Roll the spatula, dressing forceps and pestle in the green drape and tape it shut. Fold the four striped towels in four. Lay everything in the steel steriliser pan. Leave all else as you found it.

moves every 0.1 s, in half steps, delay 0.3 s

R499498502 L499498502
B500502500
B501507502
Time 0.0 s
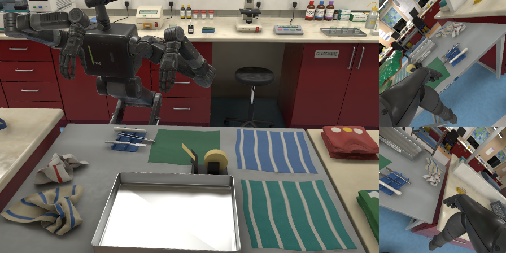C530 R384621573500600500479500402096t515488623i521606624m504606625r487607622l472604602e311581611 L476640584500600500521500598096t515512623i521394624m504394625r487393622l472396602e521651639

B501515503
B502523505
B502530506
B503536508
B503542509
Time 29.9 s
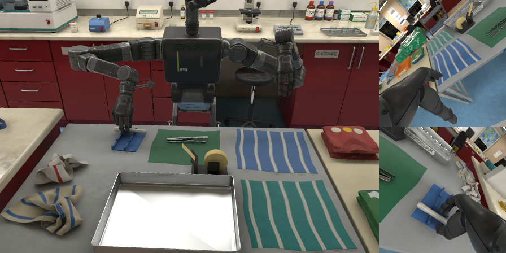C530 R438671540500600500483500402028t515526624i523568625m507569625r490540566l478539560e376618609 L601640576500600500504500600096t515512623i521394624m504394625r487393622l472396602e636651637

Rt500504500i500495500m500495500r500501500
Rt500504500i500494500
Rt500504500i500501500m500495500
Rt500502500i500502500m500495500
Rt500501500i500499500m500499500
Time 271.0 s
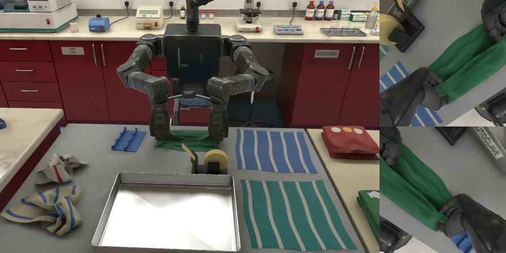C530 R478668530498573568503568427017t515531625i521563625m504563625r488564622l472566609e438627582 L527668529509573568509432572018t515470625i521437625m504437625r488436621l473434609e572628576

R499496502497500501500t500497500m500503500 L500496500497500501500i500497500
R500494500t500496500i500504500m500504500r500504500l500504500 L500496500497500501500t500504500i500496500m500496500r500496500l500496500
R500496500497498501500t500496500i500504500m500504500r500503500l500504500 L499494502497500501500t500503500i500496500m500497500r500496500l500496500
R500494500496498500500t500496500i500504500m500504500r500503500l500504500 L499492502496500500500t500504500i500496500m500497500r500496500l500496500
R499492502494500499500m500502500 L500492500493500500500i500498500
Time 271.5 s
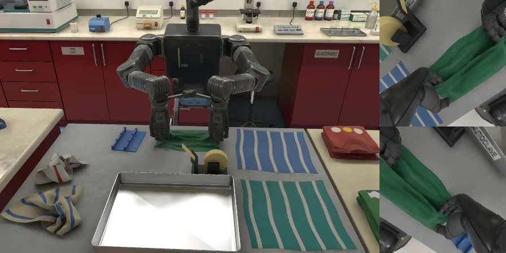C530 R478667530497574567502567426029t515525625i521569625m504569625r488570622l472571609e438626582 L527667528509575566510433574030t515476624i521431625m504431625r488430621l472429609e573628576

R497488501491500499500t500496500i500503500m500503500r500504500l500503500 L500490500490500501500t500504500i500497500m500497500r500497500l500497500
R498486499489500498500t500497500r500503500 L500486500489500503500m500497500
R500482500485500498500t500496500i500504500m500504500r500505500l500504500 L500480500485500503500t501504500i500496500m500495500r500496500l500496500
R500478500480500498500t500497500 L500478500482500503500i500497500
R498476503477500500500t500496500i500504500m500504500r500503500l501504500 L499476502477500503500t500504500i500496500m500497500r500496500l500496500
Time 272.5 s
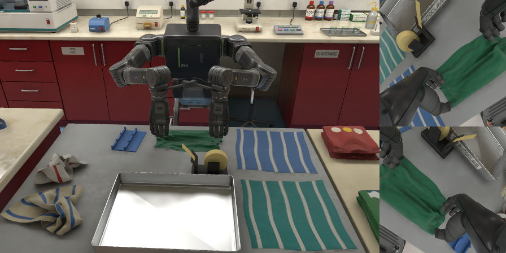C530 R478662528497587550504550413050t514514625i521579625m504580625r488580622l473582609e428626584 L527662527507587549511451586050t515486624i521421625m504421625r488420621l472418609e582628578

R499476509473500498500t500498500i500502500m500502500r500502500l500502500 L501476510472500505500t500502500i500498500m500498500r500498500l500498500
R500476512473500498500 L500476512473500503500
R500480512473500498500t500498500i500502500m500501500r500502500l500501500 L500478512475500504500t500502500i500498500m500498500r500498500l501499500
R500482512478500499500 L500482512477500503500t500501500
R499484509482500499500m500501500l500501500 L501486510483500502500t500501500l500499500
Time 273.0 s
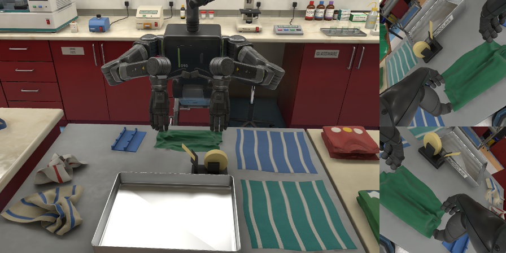C530 R478656529498596528504528404055t515512625i521582625m504582625r487582622l472585609e419626587 L527656528503596527513473595055t515488624i521418625m504418625r487418621l472415609e591628581

R500486507487500499500 L502488508487500502500
R499492506491500499500 L500492507
L500494504497500501500
hold
hold
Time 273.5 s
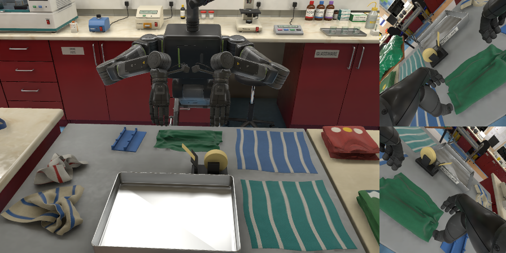C530 R478653530499599510504510401058t515510625i521583625m504583625r487584622l472587609e413627590 L527653529501600510513490599058t515490624i521417625m504416625r487416621l472414609e596629583

R500498500500496500500 L500498500500504500500
R498498499500492500500l500499500 L499498497497508501500
R498498496498486499500 L499498495497514501500
R498498496498482499500 L500500493497518501500r500501500l500501500
R497500494498476499500t500501500 L499500490499524502500
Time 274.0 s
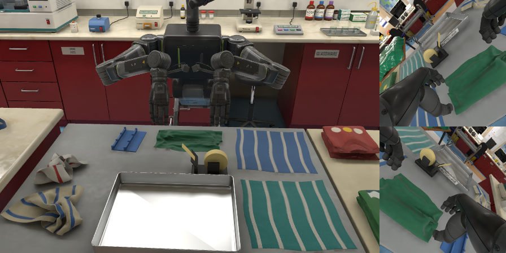C530 R478653531499600509505509401058t515510625i521584625m504583625r487584622l472587609e413628591 L527652529501600509514491599059t515490624i521417625m504416625r487416621l472413609e597629583

R496500491498472499500 L498502487499528502500m500501500
R496502491497470498500e489502507 L496502486497530501500t500499500
R496502491497470498500i500499500r500499500l500499500e489502507 L496502486496530502500i500501500
R496504491497470498500m500499500e490504506 L498502487496532502500
R498504492497470498500m501500500 L498504487496532502500r500501500l500501500e503502502
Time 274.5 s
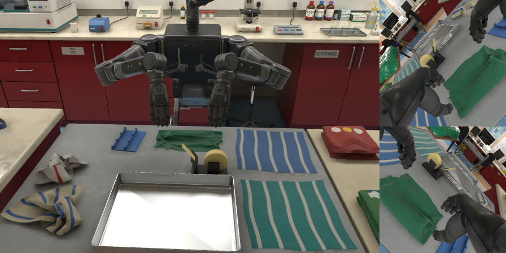C530 R477653529499600508522508403058t515510625i521584625m504583625r487584622l472586609e411629592 L527653527502600507530493595059t515490624i521417625m504416625r487417621l472414609e598630584

R498504492497470498500t500505500i500498500m500499500 L498504487496530502500t500499500i500501500m500501500
R498504492497470498500t500501500i500499500m500499500r500499500 L498504487496530502500m500501500
R500506493497470498500t500504500i500498500m500498500 L497506489497530501500t500495500i500503500m500501500
R500506493497470498500t500499500i500499500m501500500l500499500 L495508488497530501500t500499500i500501500m500501500r500501500l500501500
R500506493497470498500m500499500 L495508488496530502500
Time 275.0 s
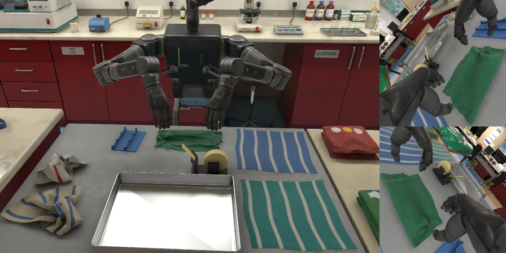C530 R476654526498600504546505411056t515512625i521582625m504583625r487583622l472585609e408629593 L526654523502600504554496584057t515489624i521418625m504417625r488417621l472415609e599631585

R498508492498470499500 L497508489496530502500
R500508493498470499500 L496506491496530502500
R500508493497468498500t500501500r500499500 L496506491499530502500t500499500i500501500
R499508495497470498500t500501500 L496508491499530502500m500501500
R499508495498470499500r500499500l500499500 L495508488499530502500r500501500l500501500
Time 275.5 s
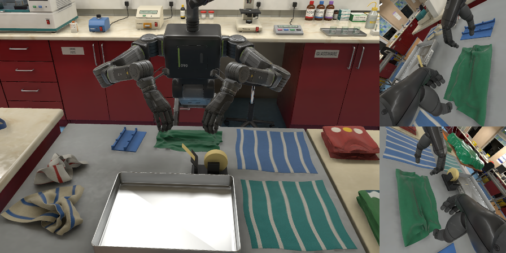C530 R476656523499600502567502426053t515513625i521581625m504582625r487582622l472584609e409632593 L526656519501600501574499567054t515487624i521419625m504419625r488418621l472417609e598633585

R500506493499470497500i500499500m500499500 L493508489499530502500
R502508492499470497500i501500500m501500500r500499500 L493508489499530502500
R502510492499470497500t500505500i500498500m500499500 L493510489499530502500m500501500
R502512492498470499500t500501500i500499500 L493512489499530502500r500501500
R502512492498470499500 L492514491499532502500
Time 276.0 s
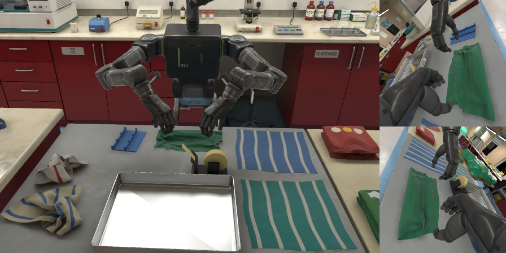C530 R476659521500600500585500447053t515513625i521581625m504581625r488581622l472583609e411633592 L524659516499600500589501546052t515487624i521420625m504419625r488419621l472417609e593634583

R504514493498470499500m500499500r500499500l500499500 L492514491499532502500l500501500
R503518495501468498500 L492516491499530502500t500499500i500501500
R503520495501468498500 L493518492499530502500i500501500r500501500
R502522497499470497500i500499500m500499500 L496522495499530502500t500495500i500503500m500502500
R503524499498472499500 L497526498499530502500t500499500i500501500m500501500
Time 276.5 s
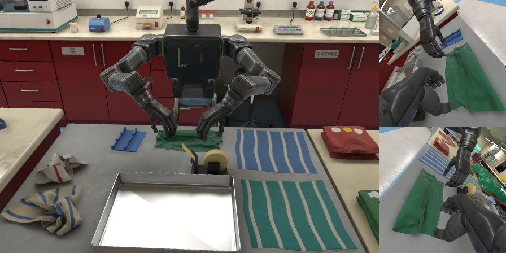C530 R477662519502600500595498470050t515515625i521580625m504580625r488581622l472582609e417634589 L523662513498600500598502521052t515487624i521420625m504420625r488420621l472418609e585634580

R500528500498480499500 L498530499498520499500
R499530502500490500500 L499530502498510499500
R501528503500496500500 L501528503
R501524503 L501524503
R501514503 L501514503500500500500
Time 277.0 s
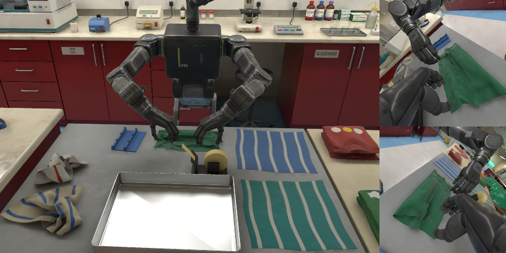C530 R477669517503600500600497494049t515515625i521579625m504579625r488580622l472582609e425635586 L521669511496600500600504497048t515484624i521422625m504421625r488420621l472418609e576633577

hold
hold
hold
hold
hold
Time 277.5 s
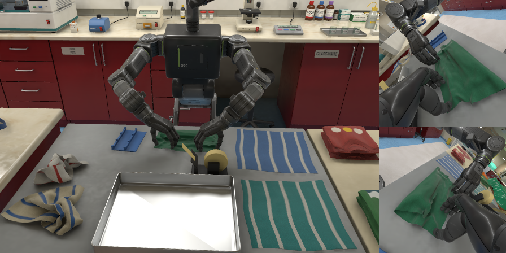C530 R477674517503600500600497495049t515515625i521579625m504579625r488580622l472582609e426637587 L521674511497600500600503495048t515485624i521422625m504421625r488421621l472419609e575635578

R500496504
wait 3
R499500502 L501500503
R499502502 L501502503
hold
hold
R501498503
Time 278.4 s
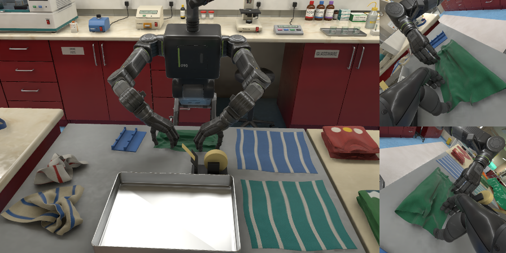C530 R477674518503600500600497495049t515515625i521579625m504579625r488580622l472582609e426637587 L521674511497600500600503495048t515485624i521422625m504421625r488421621l472419609e575636578

hold
Lt500501500
R501500503 L499500502
R501504503 L499502502
R501506503 L501504503
R499508502t500501500 L501506503
R499508502
L499508502
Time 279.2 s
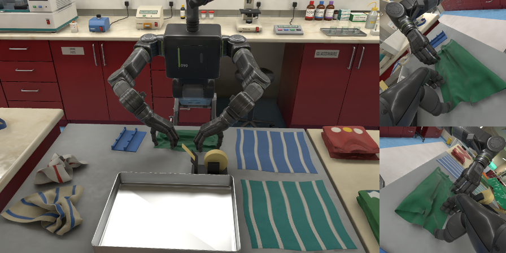C530 R477674518503600500600497495050t515514625i521579625m504579625r488580622l472582609e426637587 L521675511497600500600503495049t515485624i521422625m504421625r488421621l472419609e574636578

R502508501i500499500r500495500l500496500 Lt500497500i500502500m500501500r500505500l500505500
Rt501510499i500495500m500497500r500493500l500494500 L499508502t501489499i500506499m500503499r500507500l500507500
R503508502t502522496i500489498m500494499 L496508502t502477496i500511498m500506499
R506508501t503535490i499482496m500490497l500497500 L494508503t503465491i499517497m500510498r500503500
Rt503534488i499482495m500488497r500496500l500495500 L494506503t503468489i499517496m500511498r500504500l501504500
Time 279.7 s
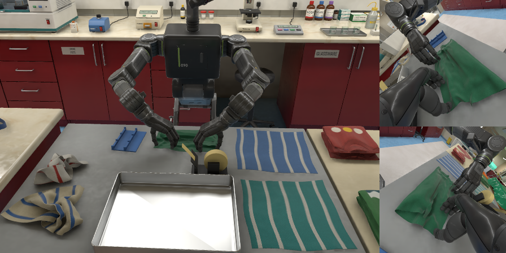C530 R477675518503600500600497495050t515514624i521579625m504579625r488579622l472581609e426637587 L521675511497600499600503495049t515486624i521422625m504422625r488422621l472420609e574635578

R505502503t502517495i500489498m500491499r500494500l500493500 L495502504t501484495i500511498m500509499r500507500l501507500
R502502504t500501501m500493500r500492500l501492500 L498502503t500500501m500506500r500508500l500508500
R503504502t499494504i500497501m500496501r500493500l501493500 L498504503t499506504i500503501m500503501r500507500l500507500
R503506502t499492504r500493500l500494500 L495506504t499507504i500501501l500503500
R505506503t499491504i500500501m500499501l500495500 L495506504t499511504i500497501m500498501r500499500l500499500
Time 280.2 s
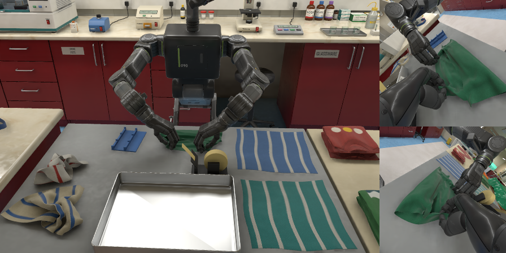C530 R479676517503600500600497496000t517549616i520561622m504567623r488570622l472572609e427638587 L520676511497600500600503495000t517452616i520439623m504434623r488431621l473429609e574636577

R503508502t499494503i500502501l500498500 L496508502t499513504i500494502m500498502
R503508502t499493503i500505502m500502502r500502500l500502500 L496508502t499513504i500492503m500497502r500497500l500497500
R503510502t499491503i501506502m500504502r500501500l500501500 L496508502t499508503i500495502r500502500l500502500
R504510500t500497501i500502501m500501501r500498500l500498500 L496510502t500500501i501500500m500499500r500505500l500505500
R504510500t500506499i500497500m500499500 Lt501490497i500506498m500503499
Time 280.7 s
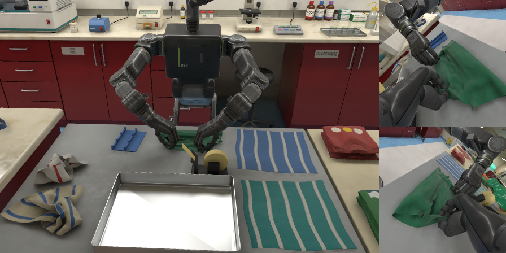C530 R480675518504600500600496495004t516540621i520557623m504561623r488561622l472562609e428638587 L519675511496600499600504495008t516461621i521440623m504437624r488436621l472433609e573636577

R504510500t501515495i500492498m500496499 L497510501t502480493i500511497m500506498l500503500
R503510502t503525489i500487495m500493498l500499500 L495508501t503473487i499515495m500509497
R502508501t503522489i499487495m500493498r500498500l500498500 L496506502t503477488i499512495m500507498r500502500l500501500
Rt504523488i499486495m500494498r500497500 Lt504477488i499513495m500505499l500502500
R503508502i499485495l500498500 L494506503t504478488i499514495m500504499r500503500l500503500
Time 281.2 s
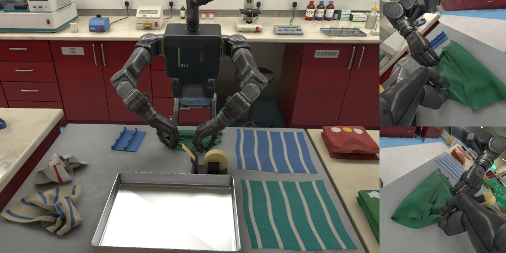C530 R482675517504600500600496496000t516544621i521557623m504560623r488559622l472561609e429638586 L517675511496600500600504495000t516456620i521443623m504440623r488440621l472438609e572636577

R505508503t504523487i499484494m501495498r500497500l500497500 L495508501t504478488i499515494
R507508504t504524487i499483493 L495508501t504477488i499516494m501505498r500502500l500502500
R505508503m500494498l500498500 L496508502i500517494r500502500
Rm500494498r500499500 Lt505477487m501506498l500502500
Rt504524486i497483493r500498500l500499500 Lt505476487i500518493r500502500
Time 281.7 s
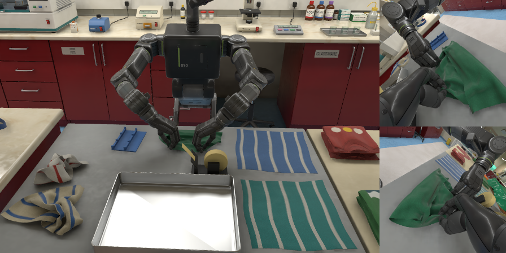C530 R482675517504600500600496495000t515546620i521557624m504556623r488556622l472558610e429638586 L516675511496600500600504495000t515454620i520442624m504443623r488443621l472441609e571636577

Rt504525486m501494498l500498500 Lm500507498
Ll501501500
Ri496483493 Li496518493m500507497r500501500
Rm500494497 Lm500507497l500501500
Ri497482493m500493497 Lt504476486
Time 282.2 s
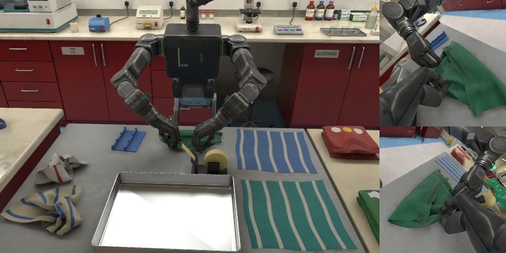C530 R483675517504600500600496495000t516546621i524556624m504555623r488553622l472556610e429638586 L516675511496600500600504495000t516452620i523442624m505443624r488445621l472443609e571636577

R500510500i499481492 Li500520492r500501500l500501500
Rt505526486r500499500
Rl501499500 Lt506475486
Ri492487494m500492496r500498500 Lm501507497l500501500
Rl500499500
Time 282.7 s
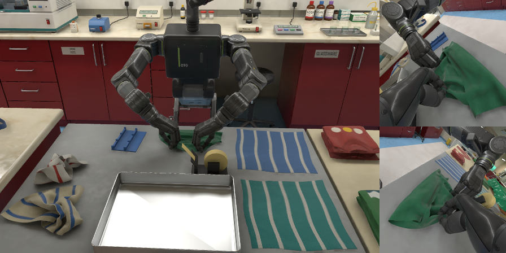C530 R483675517504600500600496495000t516547621i524555625m504555624r488553622l472555609e430638586 L516675512496600500600504495000t514452620i520442625m504445624r488446622l472444609e571636577

Ri493486494l500499500 Lr500501500
Ri495484493 Lm500508496
Rt506523487
Ri493488494m502490496
Li498521491
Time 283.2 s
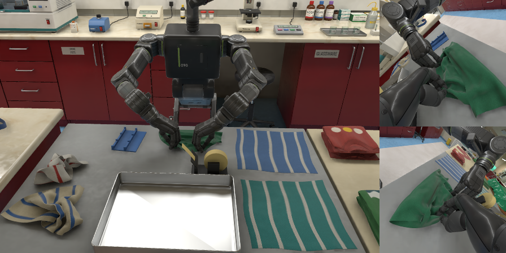C530 R483675517504600500600496496000t513551620i525553624m502556624r488551622l472553610e430638586 L516675511496600499600504495000t515452621i521442625m504444624r488447622l472446609e571636577

hold
Rt506521487i494487493
Ri495486493 Lt504474485
hold
Ri500483492
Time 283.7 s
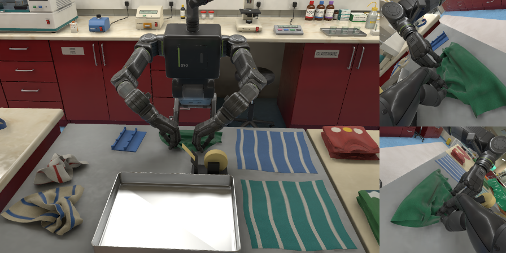C530 R483675517504600500600496495000t513552619i525551624m503558624r488551622l472553610e429638586 L516675511496600499600504495000t516452621i522442625m503445624r488448621l472446609e571636577

Ll500501500
L501510503
Ri498485493m502485494
Ri498486493
hold
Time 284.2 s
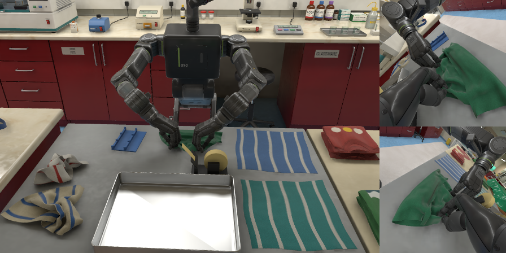C530 R483675517504600499600496495000t509553619i522550624m503561626r488551622l472553610e429638586 L516675511496600500600504495000t516452621i523442625m503446624r488448621l472446609e571636577

R500510504 L502508504
R497506505501500503500 L504504505
R497502505498500503500 L504498505497500498500
R496496507496500502500 L505492507494500499500
R493488508495500501500 L507486508494500499500
R492480509493500500500 L507478511491500499500r500501500
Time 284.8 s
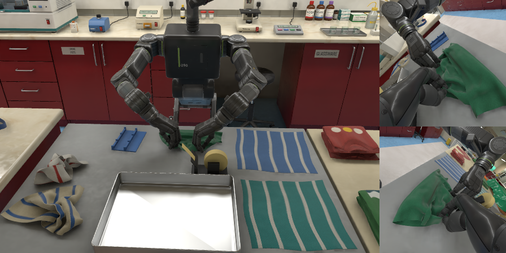C530 R483675517504600499600496495000t507553618i519551624m502561626r488551622l472553610e429638586 L516675511496600500600504495000t516452621i523442625m503446623r488448621l472447609e571636577

R496476511490500501500 L506476513491500499500
R496480511490500501500 L507478516490500501500
R497482510490500501500 L505482515490500501500
R497484510491500499500 L505484515490500501500
R497484512489500498500 L505484515490500501500t505479487
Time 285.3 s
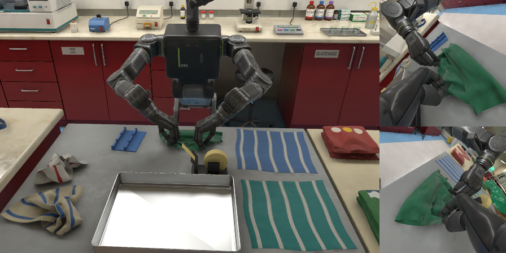C530 R481671518502600492600497496000t507553618i518551624m503561627r488551622l472553610e423639588 L517671513497600493600503495000t516450620i523441626m503447623r488449621l472447609e579638579

R497486512488500500500 L504484516490500501500
R497488512490500501500 L503484515490500501500
R499490513490500501500 L502486517490500501500
R499490513491500499500 L503488515491500499500
R498490515491500499500 L502488517491500499500
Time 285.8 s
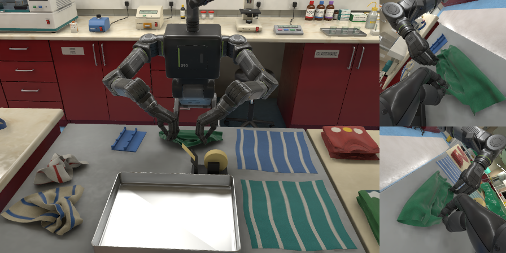C530 R481668520502599484600497496000t507553618i518551624m503562627r488551622l472553610e419640590 L519668515496599485600503495000t515448619i523441626m504449622r488449621l472447609e585639581

R498490515488500500500 L503488518490500501500
R500490516488500500500 L502490520490500501500
R499492513490500501500 L502490517490500501500
R500494512493500500500 L501490514491502499500
R499494509494500499500 L502494513493500500500
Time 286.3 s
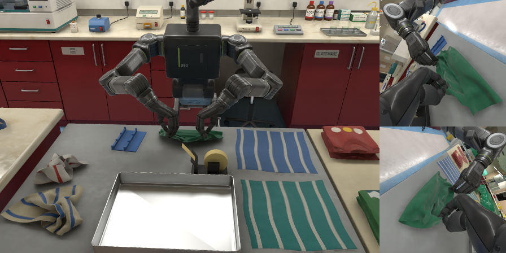C530 R480666523502597476600497496000t507553618i518551624m503562627r488551622l472553610e414641593 L519665519496597477600503495000t515448619i523441626m504449622r488449621l472447609e591641583

R499496509496500500500 L501496510496500500500
hold
hold
hold
hold
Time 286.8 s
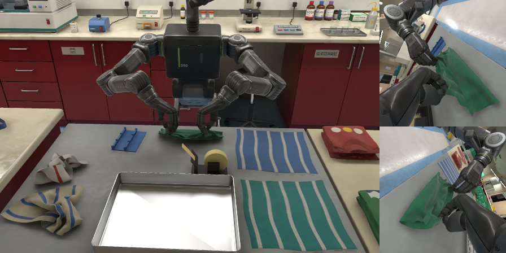C530 R480664525502595470600497496000t507553618i518551624m503562627r488551622l472553610e410642595 L520663522496595470600503495000t515448619i523441626m504449622r488449621l472447609e595642585

hold
R501496503
R500496504496502500500 L500496504497500501500
R499494506494502499500 L501496505495498501500
R498494508489504498500 L502496508489496503500
R497494510488504497500 L504494509486496504500
R497494512485506498500 L504492514484496504500
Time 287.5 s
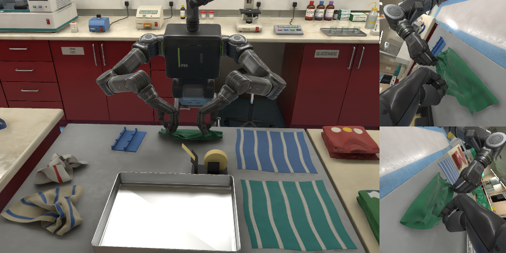C530 R480664525501595469600497496000t507553618i518551624m503562627r488551622l472553610e410642595 L519663522496595470600503494000t515448619i523441626m504449622r488449621l472447609e595642585

R496492514480506498500 L505492515482494503500
R496492514479508497500 L504494516481492505500
R496494514479506497500 L504494516481492505500e531510522
R498494515480506498500e475508523 L504496516481494505500e531510522
R498496515480506498500e475508523 L504496516479494504500
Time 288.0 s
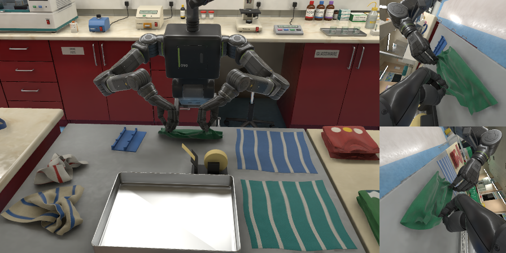C530 R480663527501591458600495493000t507553618i518551624m503562627r488551622l472553610e405644599 L520662524495591459600505498000t515448619i523441626m504449622r488449621l472447609e600645589

R498496515479506497500 L504498516478494506500
R498498515479504497500 L502498517478496506500
R497498517479504497500 L503498518479498504500
R497498517479504497500 L503498518479498504500
R498500515479504497500 L503500518479496504500
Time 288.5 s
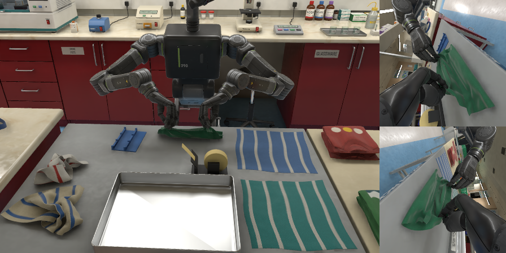C530 R479662529501582443599491488000t507553618i518551624m503562627r488551622l472553610e399647605 L521661526494582443600509503000t515448619i523441626m504449622r488449621l472447609e607648595

R498500515479504500500 L502500517479496504500
R497500512482504499500 L501500514482496503500m501504499
R497498510485502498500 L502500513485496503500
R498500508488502497500 L501500510489498503500
R500500507491502499500 L502500508492498502500i496523490
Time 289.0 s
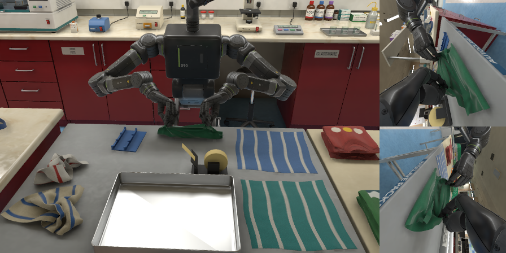C530 R478661533500570428598487487000t507554618i518551624m503562627r488551622l472553610e394652613 L522660530493569428599514503000t515448619i523441626m504449622r488449621l472447609e613653602

L501498505
R500498504497500501500 Lt504479487
hold
R499498502 Ll500501500
hold
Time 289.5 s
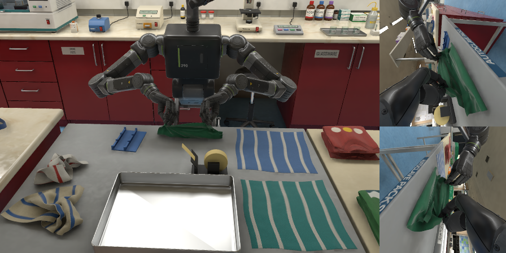C530 R478661534500564423598485487000t507554618i518551624m503562627r488551622l472553610e394654615 L522660532493564423599516504000t515448619i525441626m504449622r488449621l472447609e614655605

R499498502
R500498504498500499500 L500500504497500501500
R500498507496500500500 L500500507496500500500
R499500509 L500500512496500500500
R500500512493500500500 L499500513493500500500
R500502516491502499500 L500502516491500499500
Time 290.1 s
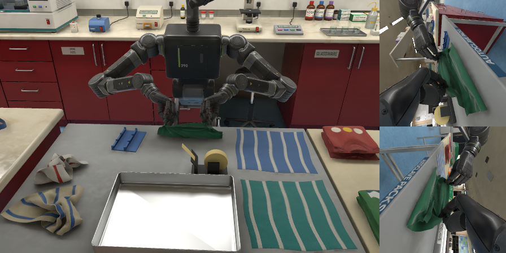C530 R478661534500563422598484487000t507554618i518551624m503562627r488551622l472553610e393655616 L522661532493563423599516504000t515447619i525441626m504449623r488449621l472448609e614655605

R501504519491500499500 L501504519491500499500
R501502519491500499500 L501502519490502501500
R502502517490500501500 L501506519490500501500
R502504517490500501500 L501506519490500501500t504479487
R501506519490500501500 L501506519491500499500
